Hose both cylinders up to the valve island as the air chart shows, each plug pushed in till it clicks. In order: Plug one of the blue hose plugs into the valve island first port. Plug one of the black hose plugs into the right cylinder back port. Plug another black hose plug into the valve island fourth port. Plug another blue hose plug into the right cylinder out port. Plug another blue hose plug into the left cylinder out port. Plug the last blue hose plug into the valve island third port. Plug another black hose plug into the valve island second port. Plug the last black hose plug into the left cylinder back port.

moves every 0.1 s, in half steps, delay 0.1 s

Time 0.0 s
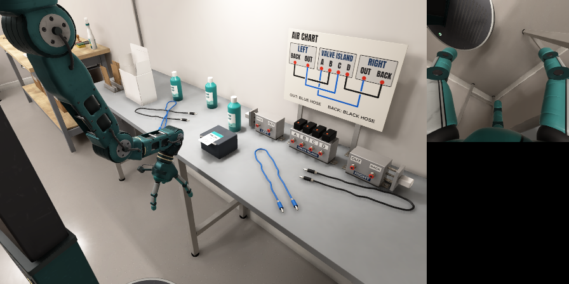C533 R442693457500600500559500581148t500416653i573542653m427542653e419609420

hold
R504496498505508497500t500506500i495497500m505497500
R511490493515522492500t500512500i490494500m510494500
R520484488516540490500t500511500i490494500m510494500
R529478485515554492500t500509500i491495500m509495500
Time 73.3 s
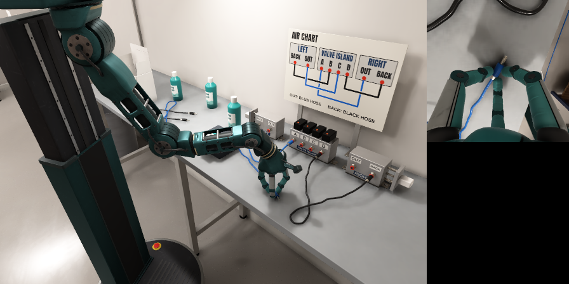C533 R538674432505599488405501470013t500482652i512507652m490506651e453618437

R497506499t500531480m529483472
Ri469482470m528484473
hold
hold
hold
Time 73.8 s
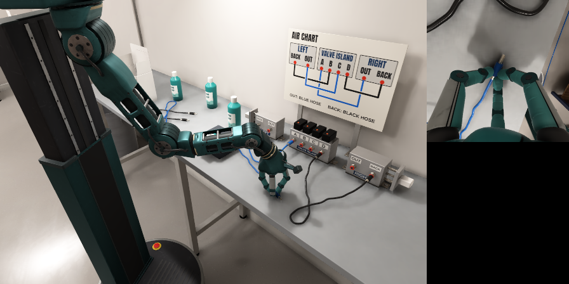C533 R539674432505599488405501470005t500483651i507504649m495503648e453619437

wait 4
R497480499
R498456501499498503500
R501440509498488501500
R496442521498478501500t500528483i472484475m525485478
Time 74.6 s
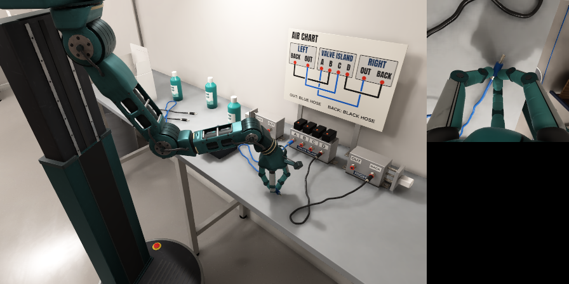C533 R538668432504599487405500469005t500483651i507504649m495503648e453619437

R493460535498462501500t500523487i477487481m520488484
R490478546497448502500t500523488i478487483m519489485
R491490550495440503500t500526486i475486479m522487481
R490492553495438503500t500529483i472484475m525485477
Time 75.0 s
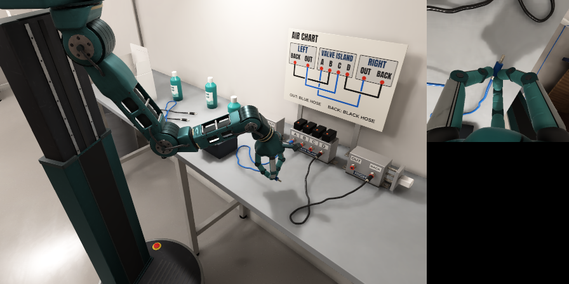C533 R537661439508599486419498442005t500482651i507504649m495503648e454618438

R490494553497436502500t500532480i469482470m528484473
R490494553496436500500
R490492553497438499500
R490492553497438499500
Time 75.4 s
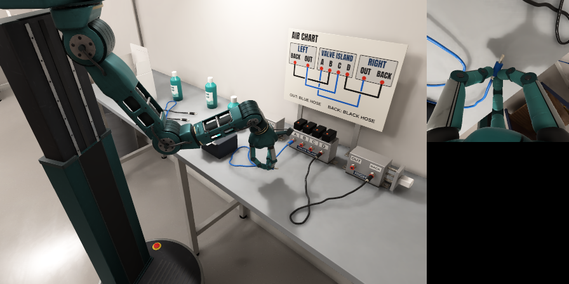C533 R535659452514598488459495409004t500482651i507504649m495503648e455618440

R492492552496438500500
R490492553496436500500
R490492553496436498500
R490492553498438497500
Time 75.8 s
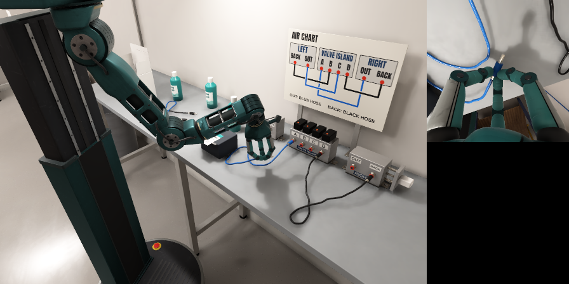C533 R533658462519598491498492400004t500482651i507504649m495503648e458616443

R489492551498438497500
R491492550496438498500
R492494549498440497500
R492494545499448498500
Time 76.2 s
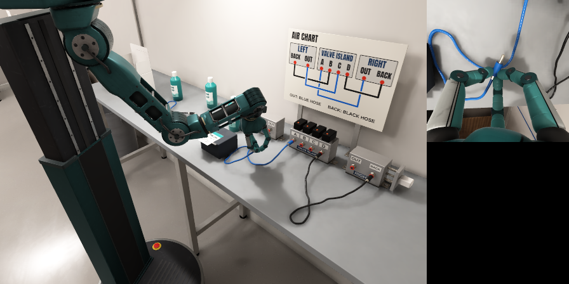C533 R531656473524597499542489410004t500482651i507504649m495503648e461614446

R495494534499460498500
R496496524500472500500t500530482i471484474m526485476
R497498511500484500500t500524486i477487481m520488483
Rt500523488i478488483m519489485
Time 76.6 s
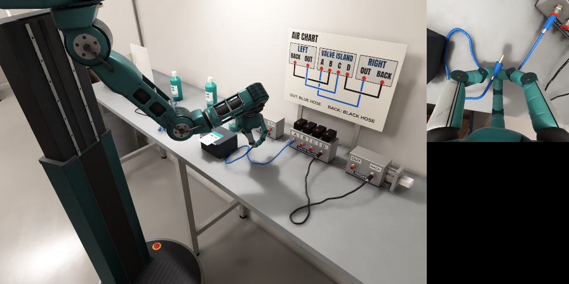C533 R530655480525597505564488424005t500482651i507504649m495503648e464612449

hold
R500500500
hold
B507500498
B518500494
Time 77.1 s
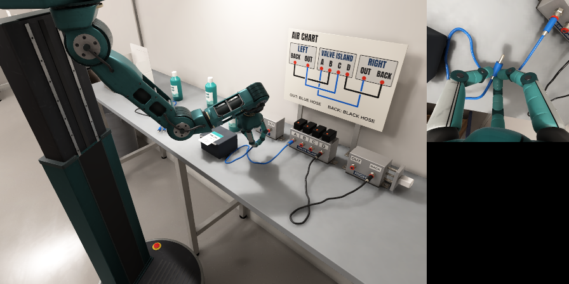C533 R530655480525597505565487425005t500482652i507504650m495503648e465611449

B531500491
B543500487
B554499484
B561499482
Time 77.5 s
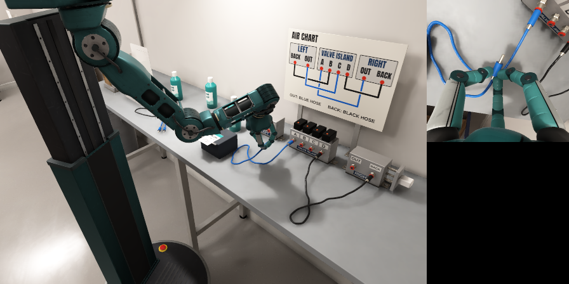C533 R541655473525597504563487423005t500482652i507504650m495503648e475612443

B565499481
B566499481
B565499480
Ri478487482 B561499482
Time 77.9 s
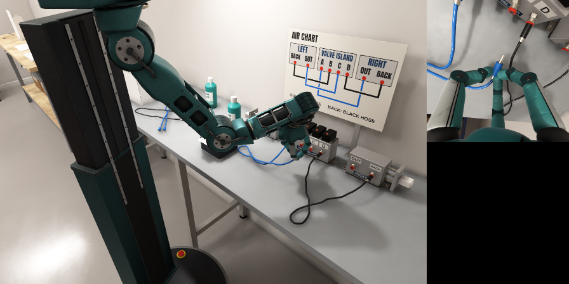C533 R567655454525597503558488420005t500482652i507504650m495503648e499611428

B554499484
B544499487
B533500491
B520500496
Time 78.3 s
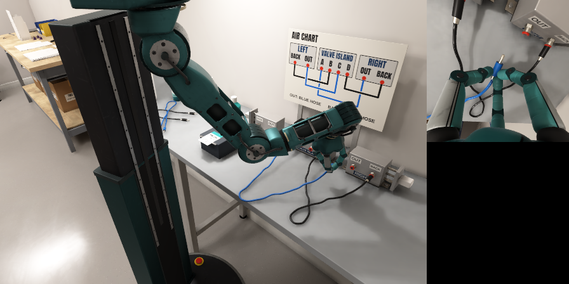C533 R589656436525597502555488417005t500482652i507504650m495503648e519611414

hold
hold
hold
hold
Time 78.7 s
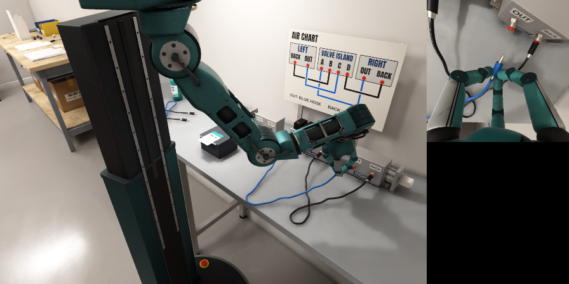C533 R593656433525597502554488417005t500482652i507504650m495503648e523611411

hold
hold
hold
hold
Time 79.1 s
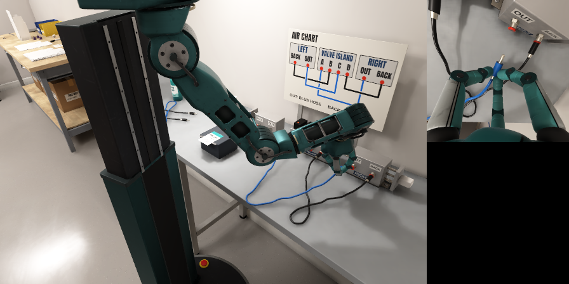C533 R593655433525597502554488417005t500482652i507504650m495503648e523611411

R510510502496494508500
R524522504494490515500
R534530513t500525486i476486480m521488482
R533534522499498506500t500528484i473485477m524486479
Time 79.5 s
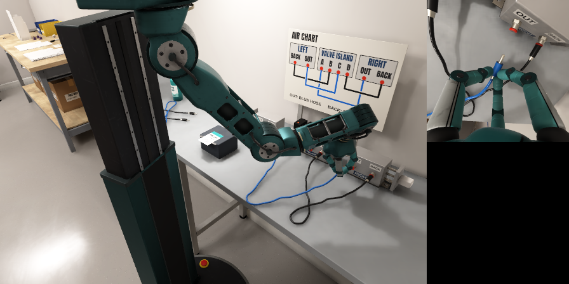C533 R595658433520598501557489419005t500482652i507504650m495503648e528608412

R527524524t500531481i471483472m527484475
R522510521t500532480i469482470m528484473
hold
R503500503t500530482i471483473m526485476
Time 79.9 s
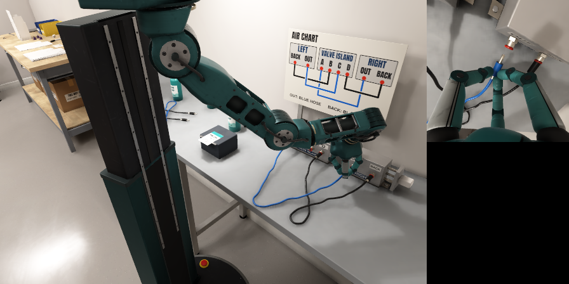C533 R601663438517598500558490419004t500482652i507504649m495503648e536600415

Rt500525486i477487481m520488483
Rt500524487i478487482m519489484
R503500500
R506500501
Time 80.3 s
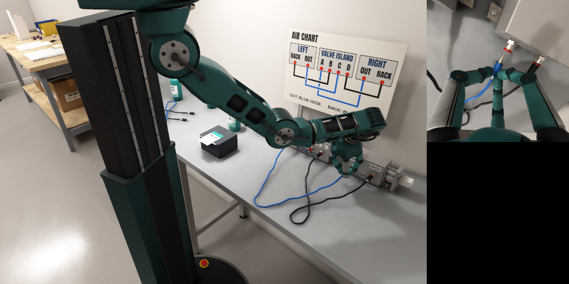C533 R601663438518598500558490419005t500482652i507504649m495503648e536600415

R510500502
R510500502500502500500
R508500504
R508498507
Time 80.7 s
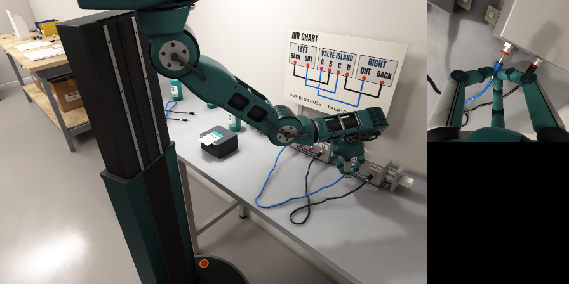C533 R603663438518598500558490419005t500482652i507504649m495503648e538598415

R509498508
hold
Rt500527485i475486479m523487481
Rt500530482i472484474m526485477
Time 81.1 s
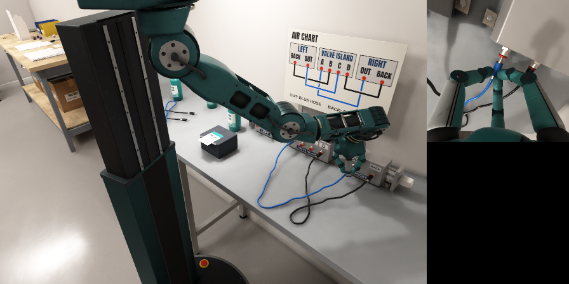C533 R604663439517599500558490419005t500482652i507504649m495503648e539596416

Rt500532480i469482470m528484473
hold
R508498507
R512498511
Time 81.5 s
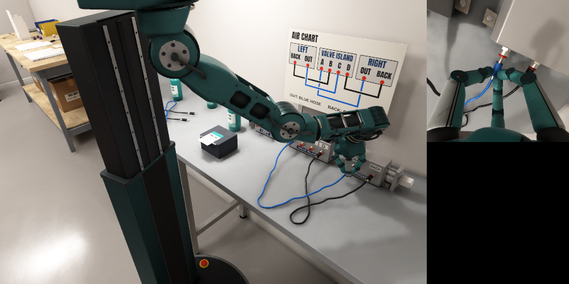C533 R604663439517599500558490419004t500482652i506504649m495503648e540596416

R518498516500500497500
R521498519
R522496521502498496500
R523494522503498495500
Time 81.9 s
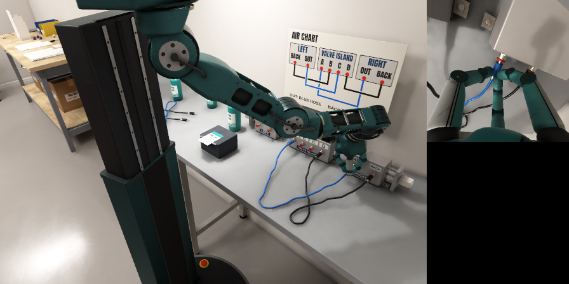C533 R605663440517599499558490419004t500482652i506504649m495503648e543592417

R523494522
R521494519502500496500
R519494520
hold
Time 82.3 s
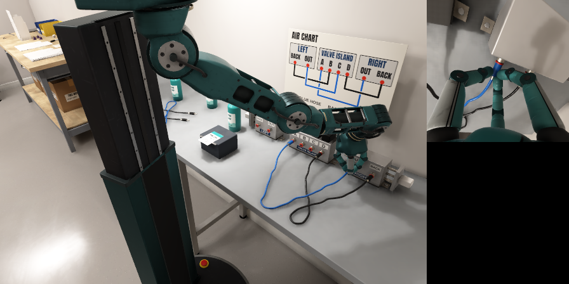C533 R606663441517599500558490419004t500482652i506503649m495503648e544591418

R514496514
R506498508502500499500
R501498502
R497500497500500500500
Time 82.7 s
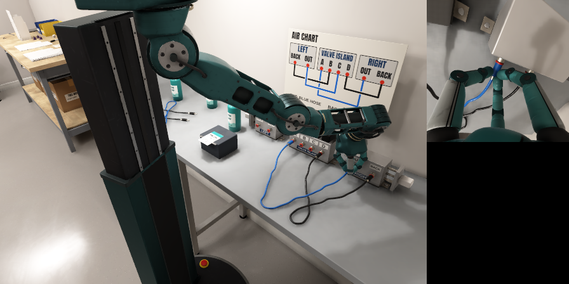C533 R606663441517598500558490419004t500482652i506504650m495503648e543592418

R495500497
hold
R497500497t500528484i474485477m523487480
Rt500527485i475486478m522487481
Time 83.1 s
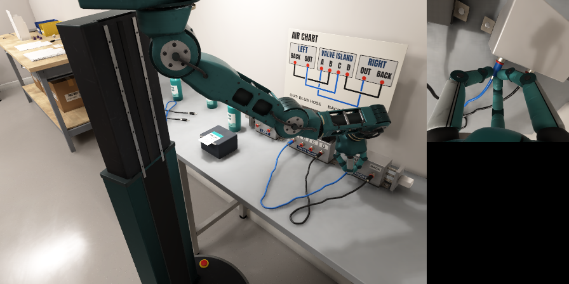C533 R606663441518598500558489419004t500482652i506504650m495503648e541594417

Rt500530482i472484474m525485477
Rt500531481i471483472m526485475
Rt500524487i479488482m519489484
Rt500509496i496498496m502499498
R497500497t500499500i510506502m489507503
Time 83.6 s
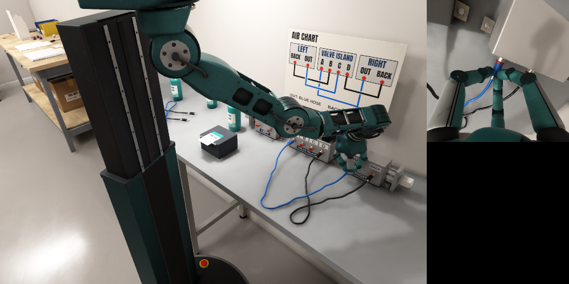C533 R606663441518598500558490419004t500482652i506504650m495503648e542594417

Rt500497501i511506503m486508505
Ri511506503m485509505
Rm491505503
Rt500499500i502501500m498501500
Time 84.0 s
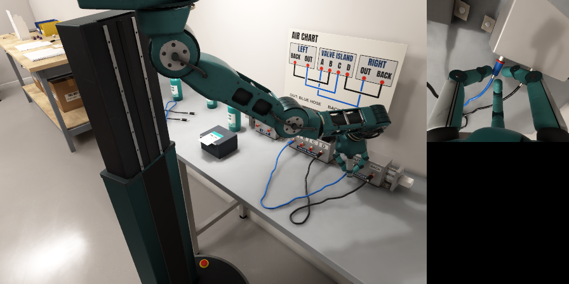C533 R606663441517598500558490419025t500479653i517510652m482511653e541594417

Rm501499500
R500498500
R497494500t500497500i503502500m498501500
R489480493t500496500i505503501m496502500
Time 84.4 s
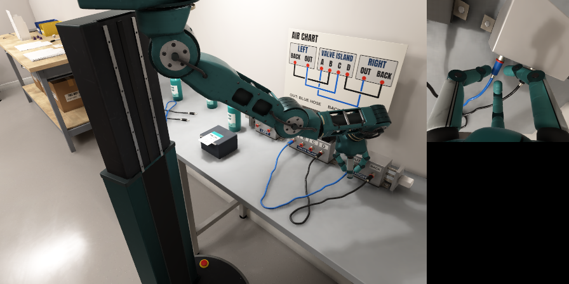C533 R606663441517598500558490419027t500478653i518511652m481511653e541594417

R481462487t500496500
R474450477i503502500
R471450474500502497500
R479468481
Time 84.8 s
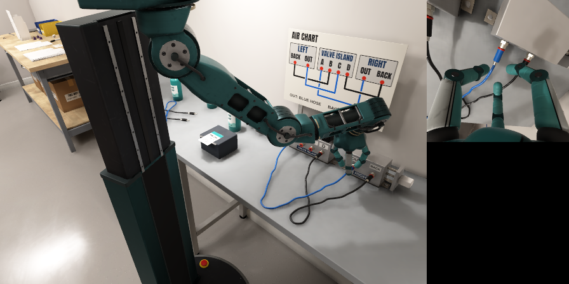C533 R602655437518598500558489419036t500474653i523513653m478513653e537599415

hold
hold
R503500500
hold
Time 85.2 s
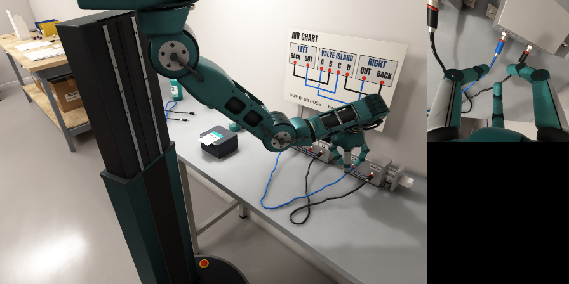C533 R600652436519598500557489419036t500474653i523513652m477513653e534602414

hold
R486498509503496487500
R472496520504488473500
R454496532503476462500
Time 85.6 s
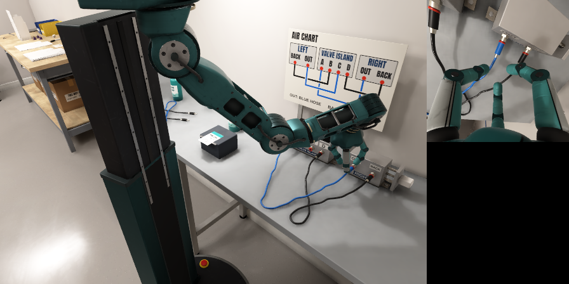C533 R598652437527596502559485420036t500474653i523513652m477513653e528608414

R446494538497466456500
R443496538489458455500
R448496537484454459500
R455496534480452462500
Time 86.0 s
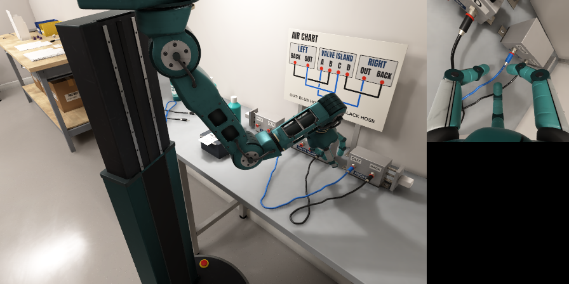C533 R587650446554583509570460441036t500474653i523513652m477513653e509619416

R460498530475450466500
R461498529471450467500
R463496527469452471500
R466496525467452472500
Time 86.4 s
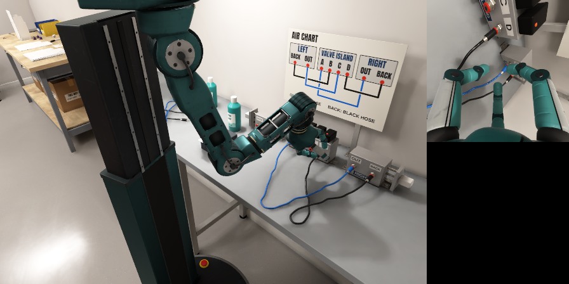C533 R580649452569571516572435478036t500474653i523513652m477513653e497623416

R469496522466452474500
R469496522463452476500
R471496521462452479500
R471498521461452480500
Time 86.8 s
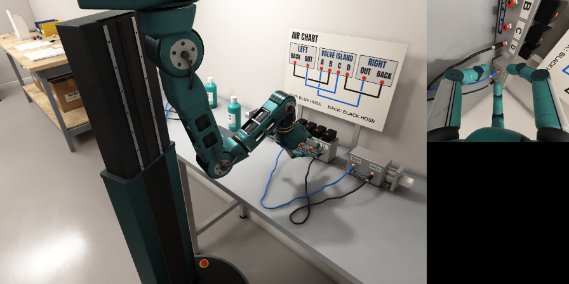C533 R574648456574564522562423515036t500474653i523513652m477513653e491625416

R472496523459452482500
R470496524458454483500
R470496524457454486500
R470496524456454487500
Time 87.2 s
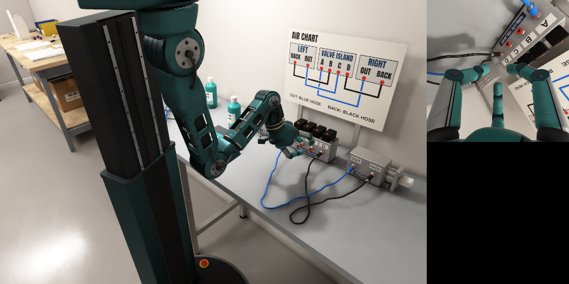C533 R567647462572562530536429561036t500474653i523513652m477513653e486626417

R469494525456454487500
R465494526457454488500
R461494529457452491500
R458494534457452494500
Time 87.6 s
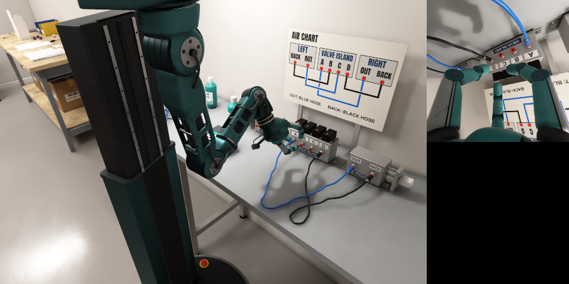C533 R561646467568566533510448585036t500474653i523513652m477513653e484626417

R453492538459450494500
R449490542463448499500
R444490545468446505500
R444490545476446509500
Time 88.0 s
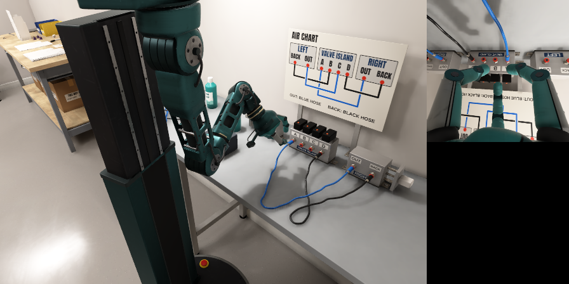C533 R550644475557574535475474593036t500474653i523513652m477513653e482626420

R449490542482448512500
R461492532489458512500
R475494523493472511500
R486498511498486507500
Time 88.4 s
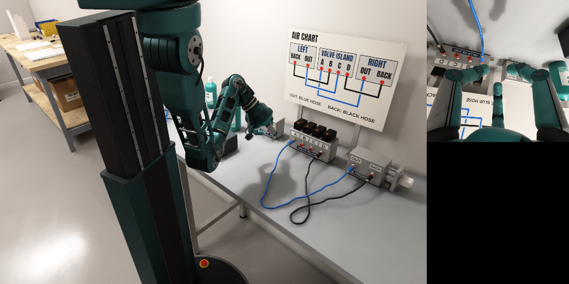C533 R540643483537583542447482583036t500474653i523513652m477513653e482625423

R495500504500494503500
hold
hold
hold
B494500504
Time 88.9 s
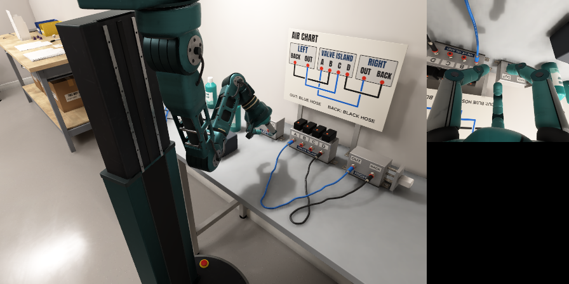C533 R539643484534584543444482580036t500474653i523513652m477513653e483625423

B483500512
B469499522
B458499532
R488498507 B448498538
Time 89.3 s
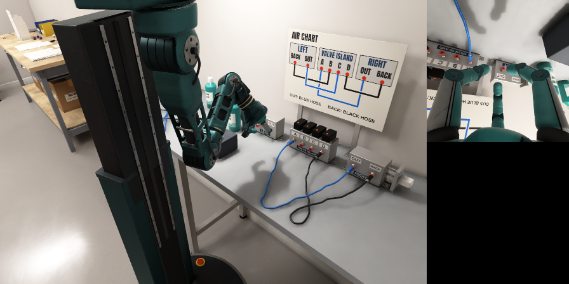C533 R533643489532584544441481579036t500474653i523513652m477513653e477625427

B441498543
B436497546
B434497548
B433497547
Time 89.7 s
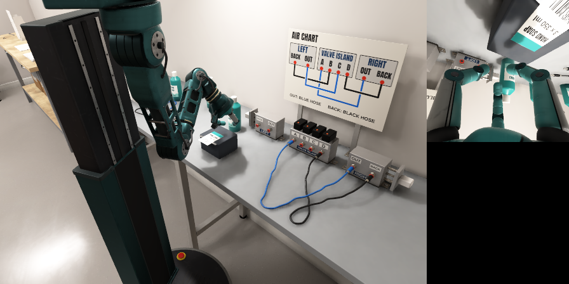C533 R501643509527584547432482571036t500474653i523513652m477513653e455625440

B436497544
R500498500 B441497541
B448498536
B458499528
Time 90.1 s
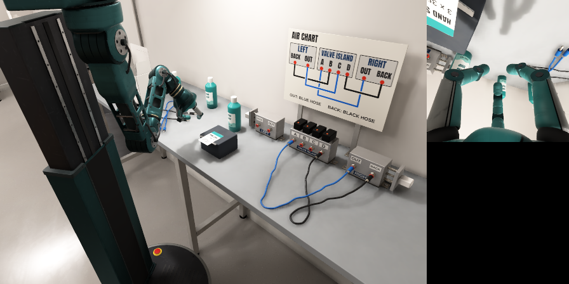C533 R464643526521584551423482561036t500474653i523513652m477513653e428625452

B470499520
B482499513
R508502497 B495499507
R508502497 B508500514
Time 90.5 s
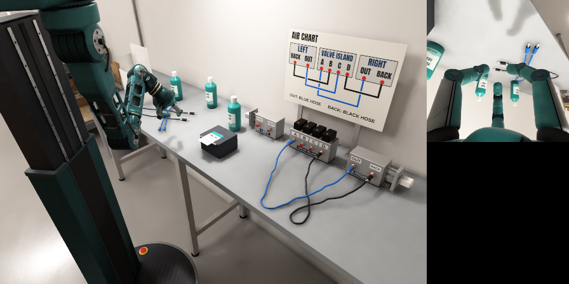C533 R444642533517584552419482556036t500474653i523513652m477513653e413625456

B519500532
R506500500 B528501551
R502500501 B533501562
B534502565
